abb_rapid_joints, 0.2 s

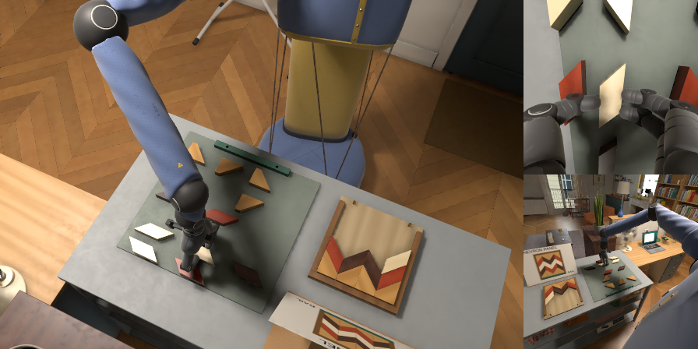R joints 96 36 -124 87 -60 6 -24, 838 -297 30, 1 0 -100, -97 25 -1, 29, tips 0 -27 159, 15 25 160, -15 25 160. Torso joints 811. Camera 1303 -52 1411, -48 -7 -88, -18 98 2
MoveAbsJ [96.3,35.8,-123.7,87.1,-59.8,5.7,-23.7], vmax, fine, tool0;
g_MoveTo 28.9;
Set_thumb [0.0,-26.6,159.0];
Set_index [15.2,24.8,160.1];
Set_middle [-15.2,24.8,160.1];
Set_torso [811.0];

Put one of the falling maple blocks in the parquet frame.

MoveAbsJ [96.7,35.9,-123.6,87.5,-60.2,5.7,-23.6], vmax, fine, tool0;
g_MoveTo 25.2;
Set_thumb [0.0,-24.6,157.7];
Set_index [15.2,23.3,159.5];
Set_middle [-15.2,23.4,159.5];
